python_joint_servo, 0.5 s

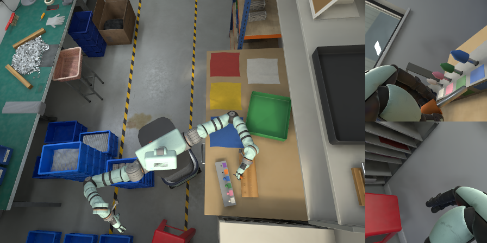R joints 143 136 -82 127 138 -108 58, 378 -423 197, 0 0 -100, 100 0 0, 81, tips 13 -10 103, 18 89 104, 3 90 105. L joints -3 85 36 108 -65 66 94, 497 366 96, 44 -24 -87, -29 88 -39, 17, tips 13 -23 104, 18 -52 106, 4 -53 105. Torso joints 92. Base. Camera 565 115 1592, -38 7 -92, 47 87 -13
right.servo_j([2.493, 2.378, -1.438, 2.223, 2.401, -1.889, 1.009])
right.gripper.move(0.081)
right.move_thumb(0.013, -0.010, 0.103)
right.move_index(0.018, 0.089, 0.104)
right.move_middle(0.003, 0.090, 0.105)
left.servo_j([-0.046, 1.489, 0.636, 1.885, -1.137, 1.149, 1.639])
left.gripper.move(0.017)
left.move_thumb(0.013, -0.023, 0.104)
left.move_index(0.018, -0.052, 0.106)
left.move_middle(0.004, -0.053, 0.105)
torso.move(0.092)
base.move(0.000, 0.000, 0.000)

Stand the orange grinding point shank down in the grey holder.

left.servo_j([-0.037, 1.349, 0.692, 1.974, -1.126, 1.234, 1.319])
left.gripper.move(0.002)
left.move_thumb(0.014, -0.037, 0.100)
left.move_index(0.018, -0.043, 0.103)
left.move_middle(0.004, -0.048, 0.104)
